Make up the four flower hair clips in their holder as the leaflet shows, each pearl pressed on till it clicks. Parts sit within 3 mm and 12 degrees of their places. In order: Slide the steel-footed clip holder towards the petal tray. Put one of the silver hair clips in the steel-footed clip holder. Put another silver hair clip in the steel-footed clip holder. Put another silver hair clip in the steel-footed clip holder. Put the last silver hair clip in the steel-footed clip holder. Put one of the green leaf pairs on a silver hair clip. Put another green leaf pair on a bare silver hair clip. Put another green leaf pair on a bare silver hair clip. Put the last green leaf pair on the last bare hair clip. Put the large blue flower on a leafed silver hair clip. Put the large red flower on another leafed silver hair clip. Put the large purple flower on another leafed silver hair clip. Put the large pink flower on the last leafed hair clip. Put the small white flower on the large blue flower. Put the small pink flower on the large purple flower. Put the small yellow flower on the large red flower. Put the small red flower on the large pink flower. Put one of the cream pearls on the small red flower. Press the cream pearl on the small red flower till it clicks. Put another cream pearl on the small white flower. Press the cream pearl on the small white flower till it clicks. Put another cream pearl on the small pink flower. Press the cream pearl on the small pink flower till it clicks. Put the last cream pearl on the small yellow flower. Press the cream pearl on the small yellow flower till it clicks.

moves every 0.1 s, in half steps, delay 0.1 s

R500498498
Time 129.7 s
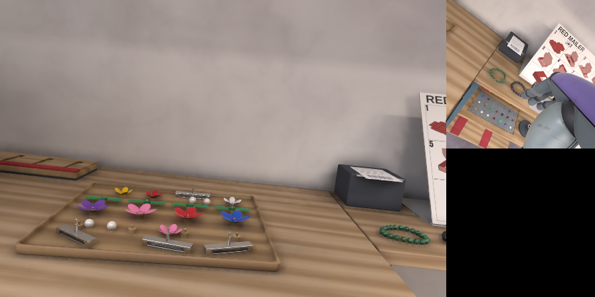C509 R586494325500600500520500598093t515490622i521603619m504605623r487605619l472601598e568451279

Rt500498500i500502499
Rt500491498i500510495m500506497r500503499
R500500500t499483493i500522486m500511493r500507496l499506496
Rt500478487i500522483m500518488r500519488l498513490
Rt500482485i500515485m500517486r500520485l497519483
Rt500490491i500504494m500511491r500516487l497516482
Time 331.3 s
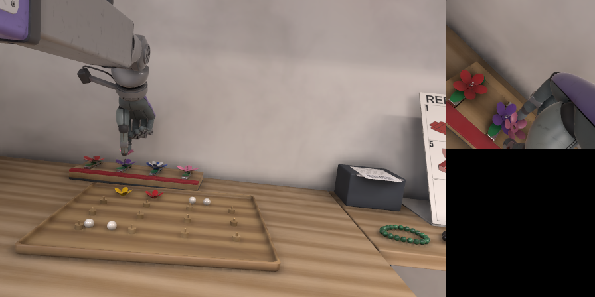C509 R448537449500600494498506600012t515524622i515568623m507535583r492530575l482531567e453483398

R492510517502508500500
R497506506
hold
hold
hold
hold
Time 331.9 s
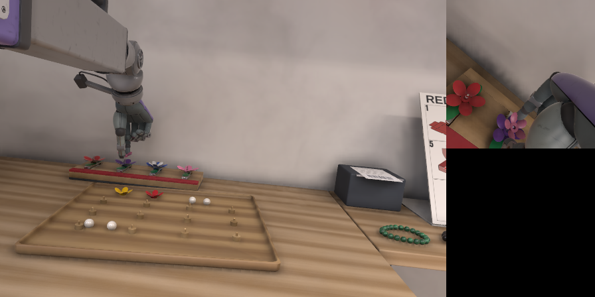C509 R446539452500600494503506600012t515524622i515568623m507535583r492530575l482531567e449486402

hold
R502496498
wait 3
R500498498
R500502498
R502506498
R502508498
R502506498
hold
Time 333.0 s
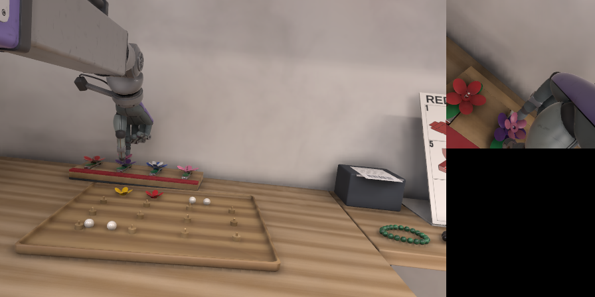C509 R446540452500600494503506600012t515524622i515568623m507535583r492530575l482531567e449487402

R500500498
R500500498t500502500i500498500
Rt500501500i500499500
Rt500499500i500501500
hold
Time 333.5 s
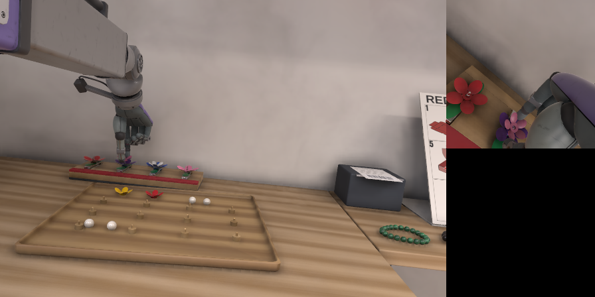C509 R446541452500600494503506600013t515524622i515568623m507535583r492530575l482531567e449488402

Rt500499500i500501500
R502498498t500499500i500501500
Rt500497500i500503500
Rt500497500i500504500m500500501r500500501l500500501
Rt500497500i500505500m500501502r500501502l500501502
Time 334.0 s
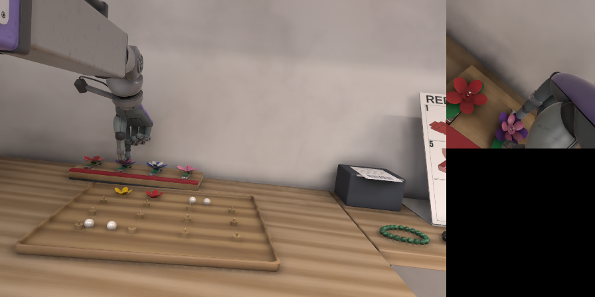C509 R446541452500600494503506600016t515521622i515571623m507535583r492530575l482531567e449488402

Rm500501503
Ri500503500r499501502l500501502
hold
hold
R502488496l501500501
R503480494500498500500
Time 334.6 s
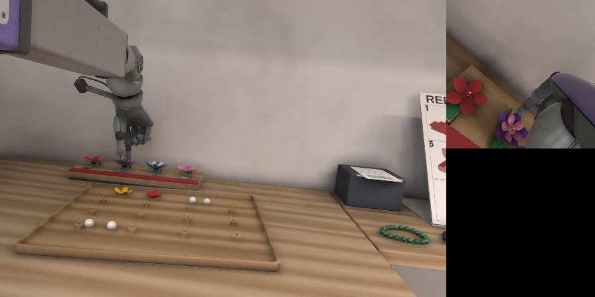C509 R446541452500600494503506600022t515519622i515576623m507536586r491531578l481532570e449488402

R503474484500494500500
R507474472500486500500
R512478455500478500500
R518484441500472500500
R521490430500468500500
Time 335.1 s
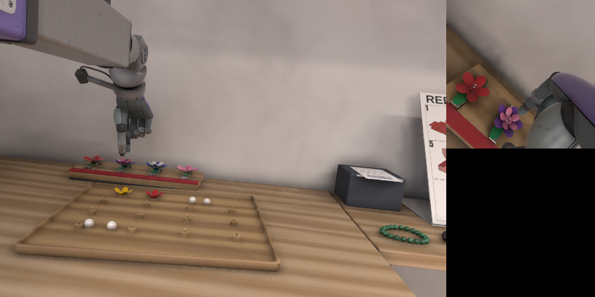C509 R448536446501600494492506600022t515519622i515576623m507536586r491532578l482532570e452483398

R521494424500464500500
R522498420498462502500
R524500420498462502500
R521506426498464500500
R518514433500468500500
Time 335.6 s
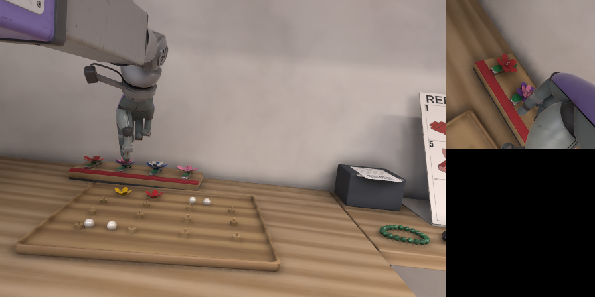C509 R453535428503600495462506592022t515519622i515576623m507536586r491532578l482532570e462483382

R515522445500474502500
R512528457498480502500
R506526474498488500500
R503522486
R503512494
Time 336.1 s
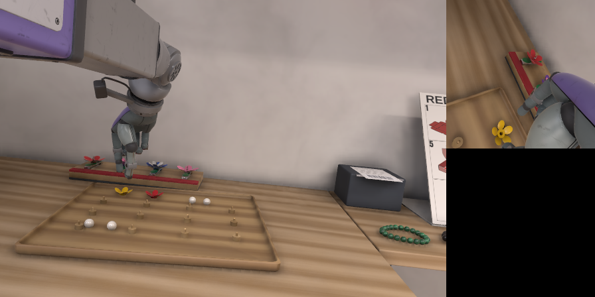C509 R455541417503600495446506584022t515519622i515576623m507536586r491532578l482532570e468487373

hold
hold
hold
R502510498
R504522498500498502500
R502528498
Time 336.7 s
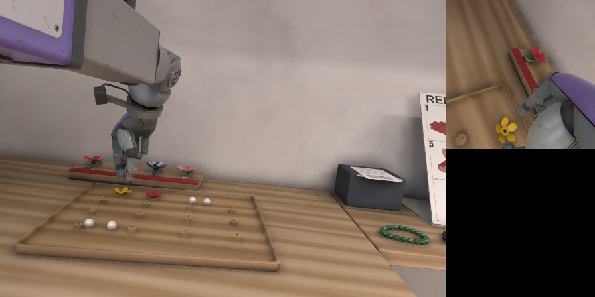C509 R456544417503600495446506584022t515519622i515576623m507536586r491532578l482532570e468489373

R502526498
R500520498
R500514498
R500506498
R502502498
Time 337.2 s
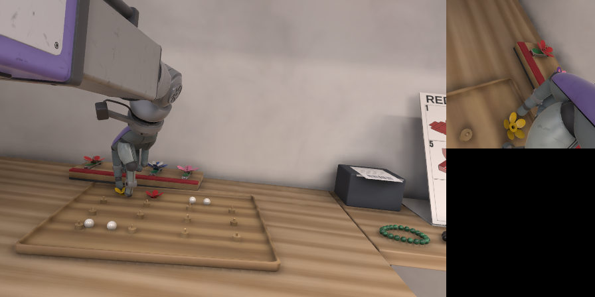C509 R456550417503600495446506584022t515519622i515576623m507536586r491532578l482532570e469495374

R502500498
Rt500503500i500498500
Rt500505500i500496500
hold
Rt500504500i500497500
Rt500504500i500497500
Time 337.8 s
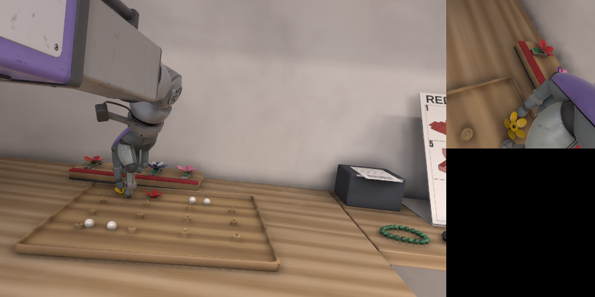C509 R456550417503600495446506584016t515523622i515573623m507536586r491532578l482532570e469495374

hold
Ri500497500
Ri500499500
Rm500500499r500499498l501500499
Rt500502500i500498500m500499498r500499497l501500498
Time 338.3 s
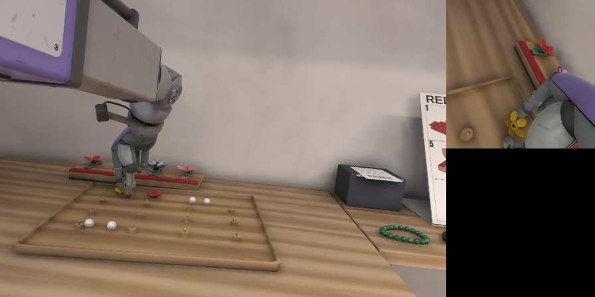C509 R456550417503600495446506584012t515526622i515571623m507536586r491532578l482532570e469495374

Rm500499497r500499497
Rr500499497
Rt500502500i500498500
Ri500498500l501500500
Ri500498500
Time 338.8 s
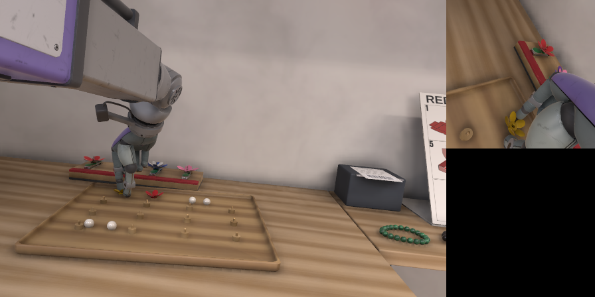C509 R456550417503600495446506584009t515528622i515569623m507535583r491530576l482532568e469495374

Rt500498500i500499500m499501504r500501502l500501502
Rt500496500i500502500
Rt500493500i500506500r500501502
Rt500492500i500508500l500500501
Ri500507500l500500501
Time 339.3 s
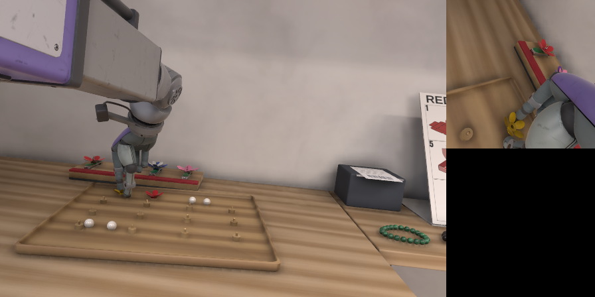C509 R456550417503600495446506584011t515527622i515569623m506536587r491531577l482533569e469495374

Ri500506500
Rt500498500l501500501
Ri499504500
hold
R500496498i499502500l500500501
R500492498
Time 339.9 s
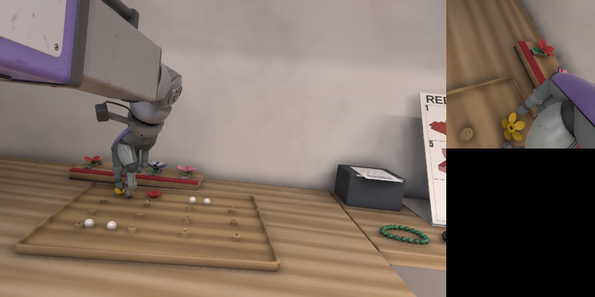C509 R456550417503600495446506584023t515519622i515578623m506536587r491532578l482532570e469495374

R500488498i500499500
R502480498i500498500
R502474498i500498500
R502470498
R500474498i500499500
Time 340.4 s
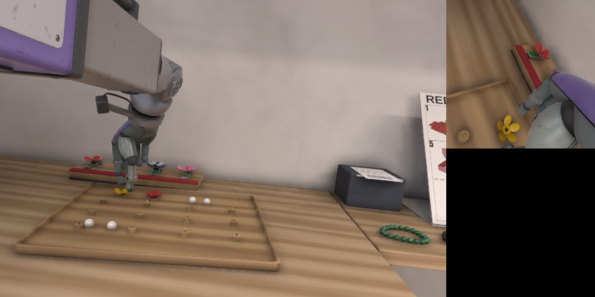C509 R456546417503600495446506584023t515519622i515577623m506536587r491532578l482532570e469493373

R500478498
R500484498
hold
hold
hold
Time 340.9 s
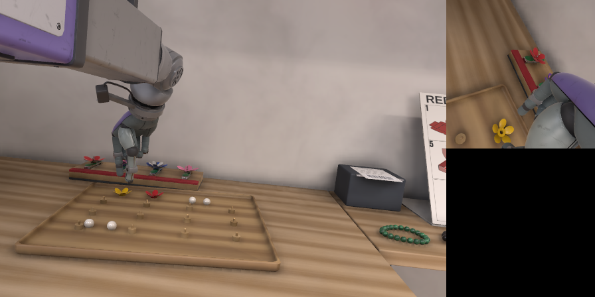C509 R456543417503600495446506584023t515519622i515577623m506536587r491532578l482532570e469489373

R500502496500510500500
R501508494500520500500
R501514492502524500500
R501516492502522500500
R501520494500514498500
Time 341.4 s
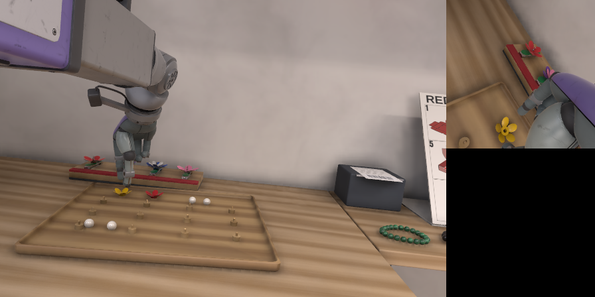C509 R456545416502600495456505590023t515519622i515576623m506536587r491532578l482532570e467490371

R500524496
R500520498
R500512498
R500506498
R500504498
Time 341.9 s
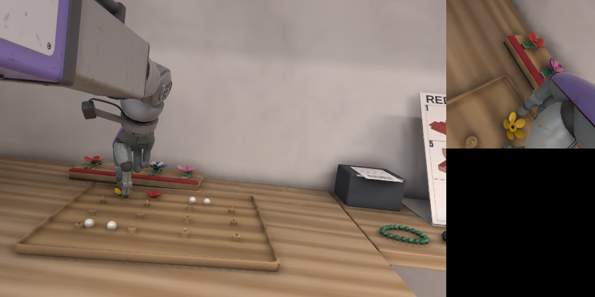C509 R456550416503600495461506592023t515519622i515576623m506536587r491532578l482532570e466495370

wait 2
Rt500501500i500496500
Rt500504500i500492500
hold
Rt500504500
Rt500504500
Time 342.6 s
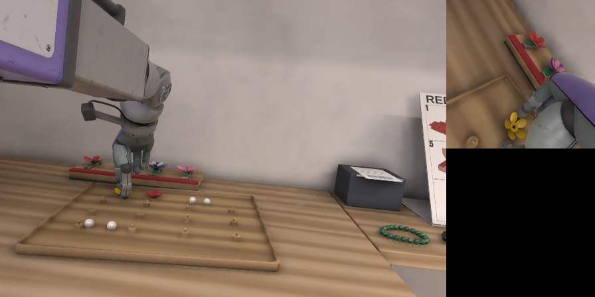C509 R456550416503600495460506592018t515521622i515572623m506536587r491532578l482532570e466495370

Rt500504500
Rt500502500i500496500m500500499l501500500
Ri500495499m500500498r500499498l501500499
Rt500502499i501494499m501499497r500499497l501500498
Ri500496499r500499496
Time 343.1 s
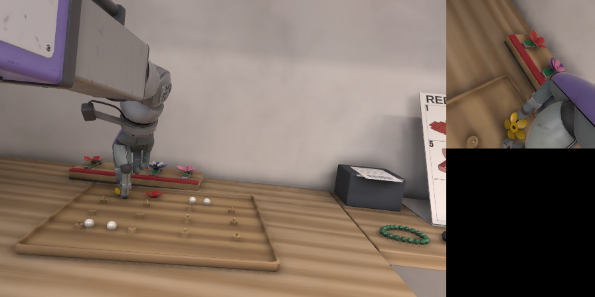C509 R456550416503600495460506592013t515524622i515568623m506536586r491531578l482532570e466495370

Rm500499498l501500499
Rl501500499
R502496498
R502490498
R500486498
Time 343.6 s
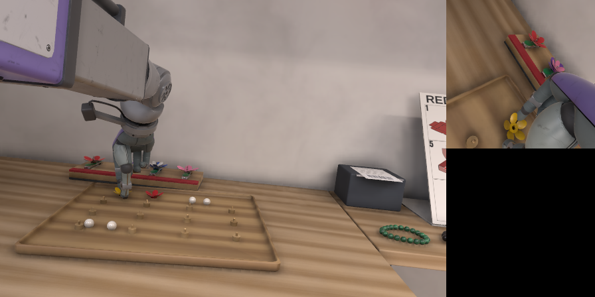C509 R456550416503600495460506592013t515523622i515566622m506535584r491530575l482532567e466495370

R500484498
R500476498
R500464500
R493452509502504500500
R481444526500510502500
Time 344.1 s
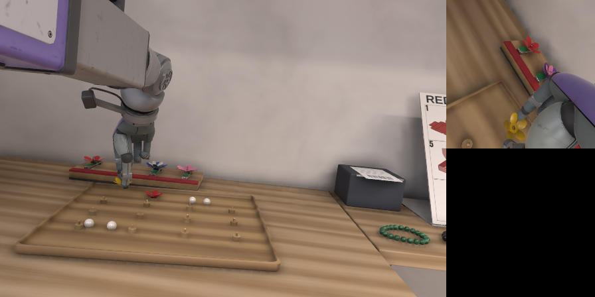C509 R455544416503600495461506592013t515523622i515566622m506535584r491530575l482532567e465491370

R465448549500516502500
R449464572500524500500
R436480586502530498500
R431492592502532500500
R431496592502532500500
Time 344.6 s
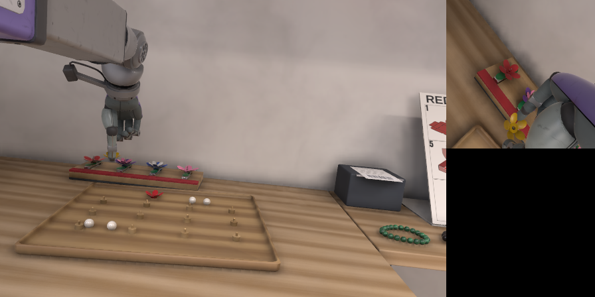C509 R444535432501600494478506597013t515523622i515566622m506535584r491530575l482532567e454483381

R435500588500530500500
R443502577502526500500
R454506560502520500500
R468510541502516500500
R482512524
